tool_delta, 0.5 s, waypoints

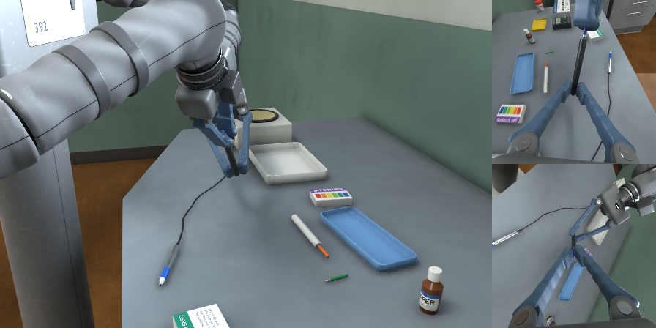R -35 239 726, 14 76 63, 30 -64 71, 3. L -21 328 807, 19 60 -78, -97 22 -6, 10. Camera 427, 0 37 93, 100 0 0

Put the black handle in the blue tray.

R500500500500500659497 L500500500500500500498
